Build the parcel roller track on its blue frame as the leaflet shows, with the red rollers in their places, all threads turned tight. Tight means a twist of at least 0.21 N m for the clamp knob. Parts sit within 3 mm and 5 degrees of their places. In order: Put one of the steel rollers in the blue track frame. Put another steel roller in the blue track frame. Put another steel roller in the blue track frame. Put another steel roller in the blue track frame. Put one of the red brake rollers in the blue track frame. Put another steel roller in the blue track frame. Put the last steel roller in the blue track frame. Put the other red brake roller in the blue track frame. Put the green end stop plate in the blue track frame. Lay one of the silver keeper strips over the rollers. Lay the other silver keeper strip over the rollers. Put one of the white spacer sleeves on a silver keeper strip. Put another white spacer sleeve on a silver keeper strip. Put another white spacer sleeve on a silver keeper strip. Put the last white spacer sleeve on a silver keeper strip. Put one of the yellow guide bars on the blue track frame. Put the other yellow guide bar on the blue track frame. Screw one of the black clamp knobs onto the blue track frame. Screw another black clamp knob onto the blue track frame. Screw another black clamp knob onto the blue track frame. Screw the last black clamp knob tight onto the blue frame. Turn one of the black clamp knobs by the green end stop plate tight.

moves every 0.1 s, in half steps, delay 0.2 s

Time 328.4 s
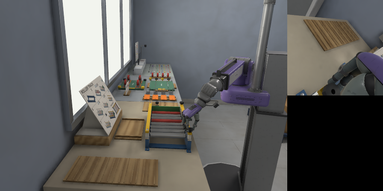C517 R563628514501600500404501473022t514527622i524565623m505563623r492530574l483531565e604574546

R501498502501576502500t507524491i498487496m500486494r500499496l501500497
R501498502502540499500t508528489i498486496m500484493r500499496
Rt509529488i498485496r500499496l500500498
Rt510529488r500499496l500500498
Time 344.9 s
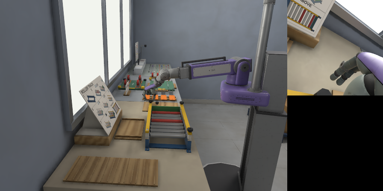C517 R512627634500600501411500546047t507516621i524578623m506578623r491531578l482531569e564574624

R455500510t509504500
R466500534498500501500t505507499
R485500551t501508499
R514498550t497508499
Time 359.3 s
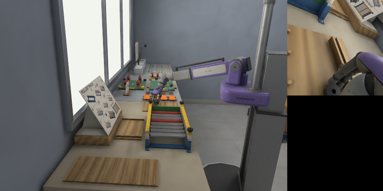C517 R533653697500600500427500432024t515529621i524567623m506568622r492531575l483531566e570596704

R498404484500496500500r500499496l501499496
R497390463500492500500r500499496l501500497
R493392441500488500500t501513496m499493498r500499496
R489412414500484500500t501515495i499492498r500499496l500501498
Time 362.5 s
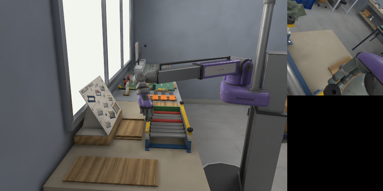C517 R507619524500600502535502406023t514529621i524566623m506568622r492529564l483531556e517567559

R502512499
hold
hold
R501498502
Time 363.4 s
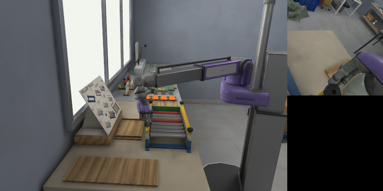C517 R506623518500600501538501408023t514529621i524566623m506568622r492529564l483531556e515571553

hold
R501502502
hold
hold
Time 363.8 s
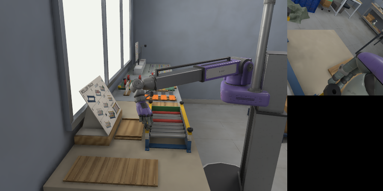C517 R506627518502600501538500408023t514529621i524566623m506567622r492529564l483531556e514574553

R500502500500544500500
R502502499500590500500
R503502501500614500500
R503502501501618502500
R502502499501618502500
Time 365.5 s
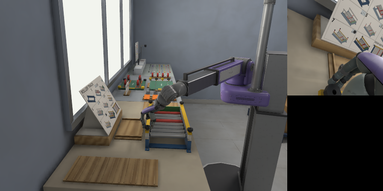C517 R506627518499600498419500559023t513528621i524565623m507568623r492529564l483531556e551574523

hold
R502500499500496500500t502508498i499496499m500496499r500500499
R502498499500492500500t500499500i500499500m500499500r500500501
Ri500501500m500501500r499500500
Rt500499500r500500499
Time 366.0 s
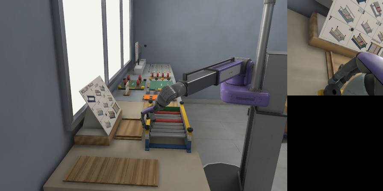C517 R506627518499600498420500560023t513528622i524566623m507568623r492529564l483531556e550574522

Ri500501500m500501500r500500499
R501498502500494500500t500499500i500501500m500501500
R501498502502462499500t500495500i500505500m500505500r500500501l500500501
R501498504502430499500t501492500i500509500m500508499r500501505l500500502
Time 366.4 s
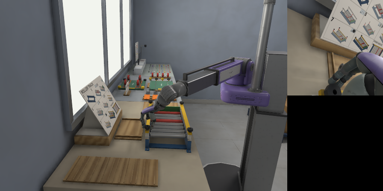C517 R506627517499600498418500557027t513527622i524567623m507570623r492529565l483531556e550574522

R504498505502426499500t501492500i500509500r500501506l500500509
R499496503503444501500l500501510
R477498489500470500500t501497500m499501500r499501504l499501506
R456498480r499501503l500501506
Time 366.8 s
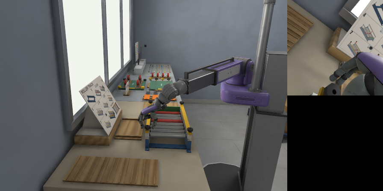C517 R506627518501600500402501520043t514519622i524576623m507577622r492529570l483531562e553574531

R447498484r499501503
R450498497r500501503l500501504
R457498522t499504499r500501503
R470498541t498505499l500501502
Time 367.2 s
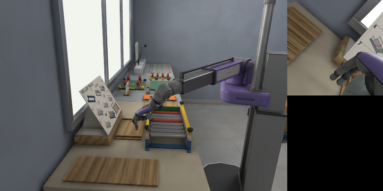C517 R498627514501600500401501512049t517513622i524578623m506578622r491531575l482532568e547574531

R496498553t495505499
R523500549501498502500t493501500
R545500528t492498501
R552500502t495494501
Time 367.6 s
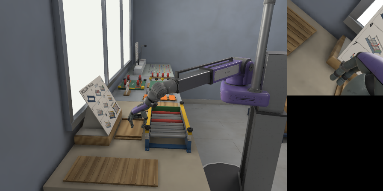C517 R493627521501600500401501512040t518523621i524578623m506578622r491532578l481533570e541574536

R543500478t498494501
R525500465t501493501
R504498458t504493501
R485498461t509497501
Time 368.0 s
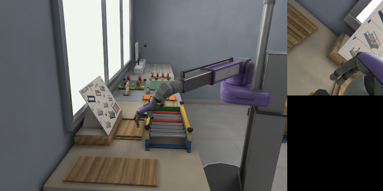C517 R501627521500600501401500511043t507520621i524578623m506578622r491532578l481533570e549574538

R465498475t511501500
R453500494t511506499
R456500521t505508499
R469498542t501507499
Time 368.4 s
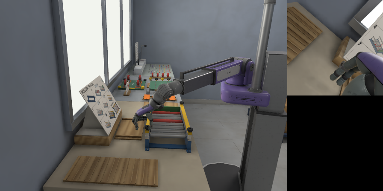C517 R498627514500600501401500511052t516510623i524578623m506578622r491532578l481533570e547574531

R497496550t497505499
R523498549
R543500529t492498500
R551502505t491493501
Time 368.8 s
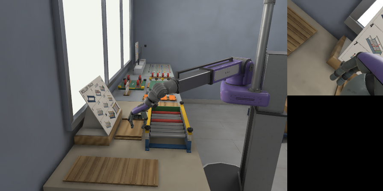C517 R494627521500600500401500511039t523523621i524578623m506578622r491532578l481533570e542574535

R543502478t494489502
R528500462t499486503
R505500457t504487503
R486500458t510492502
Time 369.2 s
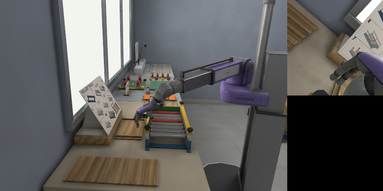C517 R501627522500600501401500511040t506523620i524578623m506578622r491532578l481533570e549574538

R467500474t513498501
R455498493t511503500
R457498522t506505499
R469498542t502507499
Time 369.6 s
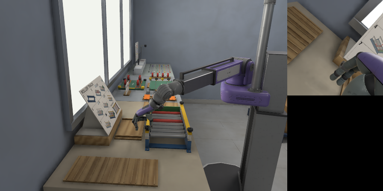C517 R498628514500600501401500511054t516509623i524578623m506578622r491532578l481533570e547575531

R497498550t498506499
R523498549t495505499
R543500531t492499500
R553502504t490492501
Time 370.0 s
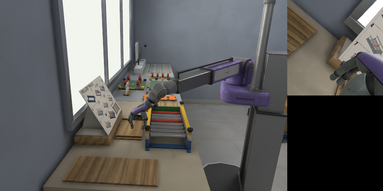C517 R493627521500600500401500512040t526522621i524578623m506578622r491532578l481533570e542574535

R545502477t490487502
R530502461t494482503
R507502455t501482503
R488500457t507488502
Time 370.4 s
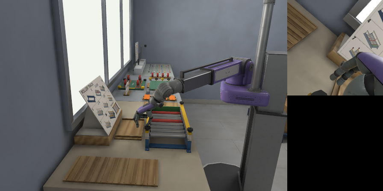C517 R501627522500600501401500511038t507525619i524578623m506578622r491532578l481533570e549574538

R467498474t511496502
R456498495t512502501
R456498521t509507500
R468500540t503510498
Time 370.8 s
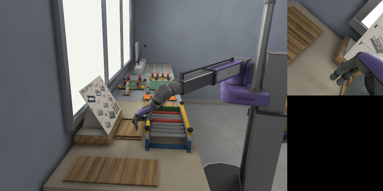C517 R498628514500600501401500511057t513506623i524578623m506578622r491532578l481533570e547575531

R497498550t498510498
R523500551t495508498
R543500531t490501499
R551502505t491494501
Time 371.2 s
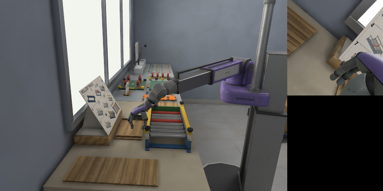C517 R494627521500600500401500512041t526522620i524578623m506578622r491532578l481533570e542575535

R545502477t491490502
R530502461t496487503
R507500455t502485503
R490500455t508488503
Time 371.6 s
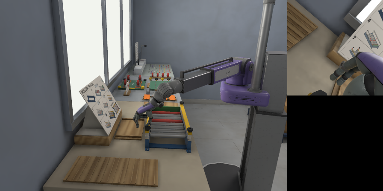C517 R501628522500600501401500511036t507527618i524578623m506578622r491532578l481533570e549575538

R475500469t513496501
R471500481t517504500
R484498487t513508499
R507498489t508508498
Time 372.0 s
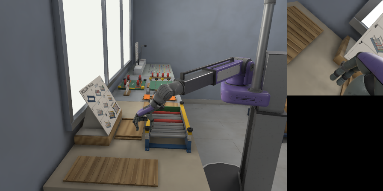C517 R499628514501600501401500511054t511509622i524578623m506578622r491532578l481533570e548575531

R537498508t500504500
R551498534t495501501
R526496563
R487496573
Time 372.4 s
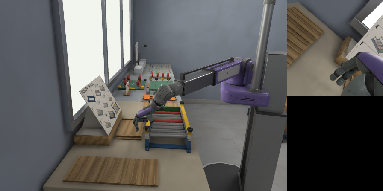C517 R502628514500600500401500511046t519517621i524578623m506578622r491532578l481533570e548575529

R474498546
R488498502
R504498471t500501500
R512498463
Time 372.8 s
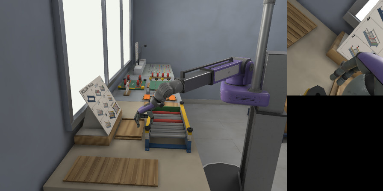C517 R501628524500600500401500511047t515516622i524578623m506578622r491532578l481533570e550575540

R511498472
Rt509502501
Rt511503500
Rt513504500
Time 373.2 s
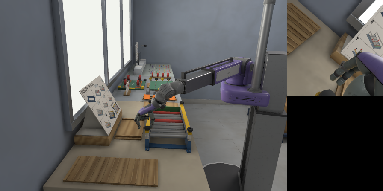C517 R502628519500600501401500511048t507515622i524578623m506578622r491532578l481533570e550575535

Rt514505500
Rt514505500
R493498486t514506500
R483498472t514507499
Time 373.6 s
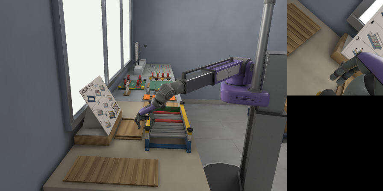C517 R503628519500600501401500511049t510514622i524578623m506578622r491532578l481533570e550575535

R474498469t514509499
R469498480t515512498
R482498487t502506499
R505496485t493498500
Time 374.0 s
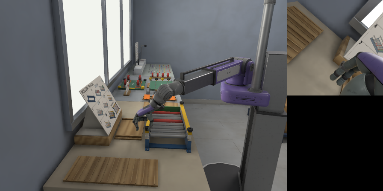C517 R499628514500600501401500511044t523519622i524578623m506578622r491532578l481533570e548575531

R533498503t491496501
R554500535
R550500541t496498500
R526500524
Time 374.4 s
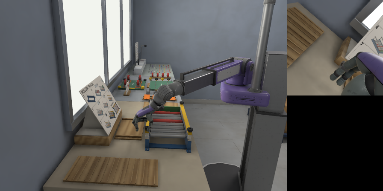C517 R501628514500600500401500511044t517519622i524578623m506578622r491532578l481533570e547575529

Rt499499500
hold
hold
R501496502t500502500i500497500m500498500
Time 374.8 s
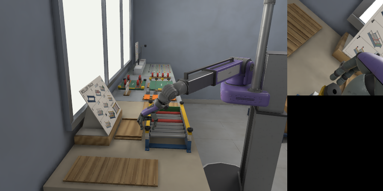C517 R506629518500600500401500511046t515517622i524578623m506578622r491532578l481533570e554575534

R501496504t500505500i500495500m500496500
hold
Rt500504500i500495500m500496500
Rt500504500i500495500m500496500
Ri500495500m500496500
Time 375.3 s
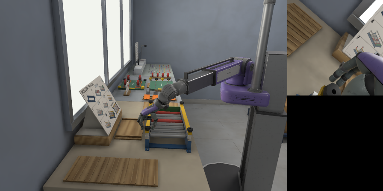C517 R506628518500600500401500511039t515521622i524573623m506575622r491532578l481533570e554575535

Rt500504500i500495500m500496500
Rt500504500i500495500m500496500
Rt500504500i500495500m500496500
Rt500499500i499500500m500496501
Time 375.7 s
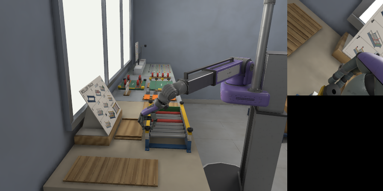C517 R506628518500600500401500511030t515524622i524568623m506570622r491532578l481533570e554575535

Rt500499500m500496501
Rt500503499i499496499m501500500
Rt501514496i499490498m500495497r500499498l501499499
Rt502523493i499486497m500491496r500499496l502499496
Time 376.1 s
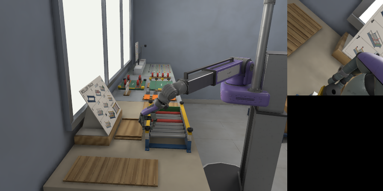C517 R506628518500600500401500511027t515525622i524567623m506566624r491532578l481533570e554575535

Rt502522493i498486497m499490496
R503498501500522500500t503522492r500499496l502500496
R502498499500558500500t503522492i498485496m500490496r500499496l502500496
R502498499500574500500t504523492r500499496l501499496
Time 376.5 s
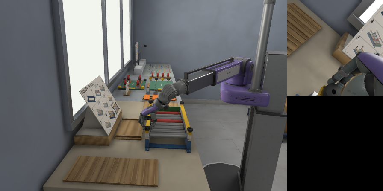C517 R506628518500600500401500511023t515527622i524565623m506565622r491531575l483532567e554575535

R501498502500564500500t507524491i497485496m500488495r500499496l501499496
R501496504500542500500t511527489i496485496m499485494r500499496l500499496
Rt513529488i496484496r500499496
Rr500499496l500500498
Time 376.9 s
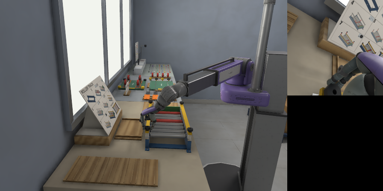C517 R506628518500600500413500550022t509528621i525563623m507566623r492530571l484531562e551575524

Rt514529487i497483495r500500496l500501498
R503498503r500500496
R503498503500510500500t515530487
R501498502500546500500m498484493r500500497
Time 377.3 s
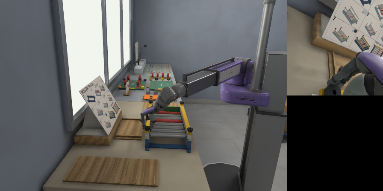C517 R506628518500600500417500556022t509528621i525563623m507566623r492529566l483531557e550575522

R501498502500584500500
R500498500502584499500t515530487i496482495
R501498502502562499500
R503498503499534498500
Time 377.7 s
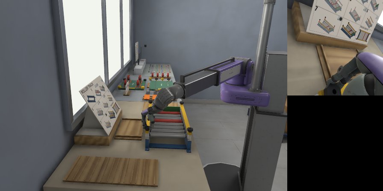C517 R506628518499600500443500582022t510528621i525563623m506566623r492529564l483531557e546575516

R506496504499514498500
hold
hold
R505496502500498500500t507516495i498493498m500491497r500500499
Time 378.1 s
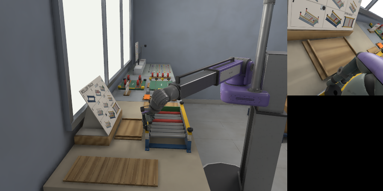C517 R505628518500600500460500592021t514528622i525561623m506567623r492529564l483531557e539575511

R505496502500496500500t500499500i500499500m500499500r500500501
R505496502500496500500i500501500m500501500r499500500
Rr500500499
Rt500500499i499500500m500501500r500500499
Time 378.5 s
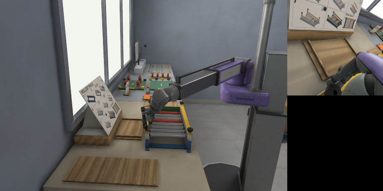C517 R505628518500600500458500591023t513527622i526562623m506568623r492529565l483531557e540575511

Rt500499500i499500500
Rt500496499i499504500m500505499r500500501
Rt501493500i499512500m500508499r500500504l499501504
Rt501492500i499518499m500510500r499502509l500500506
R503498501i498513499m500508501l500500510
Ri499505499m500504500r499502508l500501507
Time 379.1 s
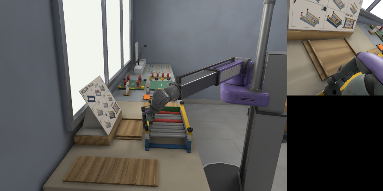C517 R506628518500600500458500591033t514523621i525568624m506573623r492529566l483531558e540575511

R501498502500498500500i499499500m500500499r500501503
R501498502500470500500m500498500r500501503l500501502
R501500504500432500500i500498500m500498500l500500502
R503500503500406500500l500500504
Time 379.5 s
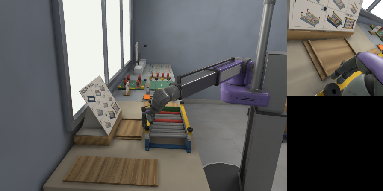C517 R506628518500600500458500591048t514517622i524580622m506580623r491531576l482532567e540575511

R503498503500396500500
R503498503498392501500l500500502
R503498503498394501500
R503498503498412501500
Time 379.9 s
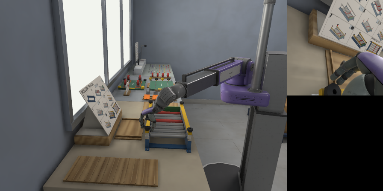C517 R506628518501600501416500554047t514517622i524578623m506579623r491532578l482532570e550575523

R501496504498436501500t501499500
R501496502496464501500t501503500i500496500m500496500
R501496502496484501500t500504500m500495500
Ri500495500
